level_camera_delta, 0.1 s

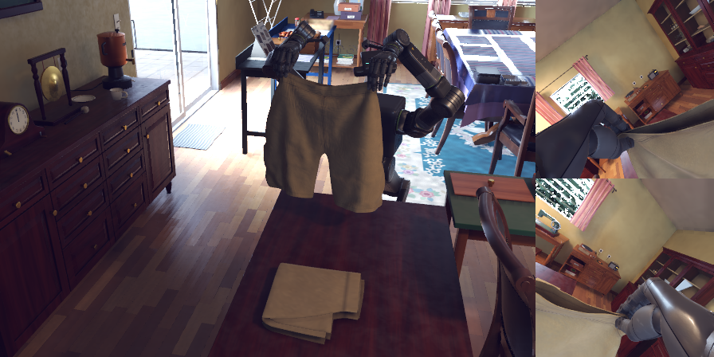R 64 463 1814, -24 87 -44, -42 -50 -76, 0, tips 15 37 125, 21 50 126, 3 48 126, -13 47 122, -28 49 109. L 351 463 1655, -24 87 -44, 42 50 76, 0, tips 16 -40 125, 22 -53 126, 6 -50 127, -12 -47 122, -28 -49 110. Base. Camera 1026, 0 44 90, 100 0 0

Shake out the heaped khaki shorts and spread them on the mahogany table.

R500500500t505536482i497479489m502490494r500500500l500500500 L500500500t504464481i497521491m498514492r500500500l500500500
